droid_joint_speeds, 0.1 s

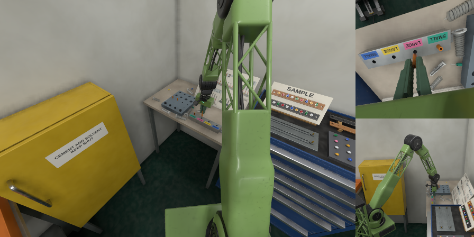R joints 4 36 119 0 24 38, 737 -49 84, 0 0 -100, 67 74 0, 8. Torso joints 616. Base. Head -5 44. Camera 21 187 741, 72 -6 -69, -9 -100 0

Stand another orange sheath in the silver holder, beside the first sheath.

[-0.02, 0.08, 0.03, 0.00, -0.11, 0.02, 1.00, 0.000, 0.000, 0.000, 0.00, 0.00, 0.00]
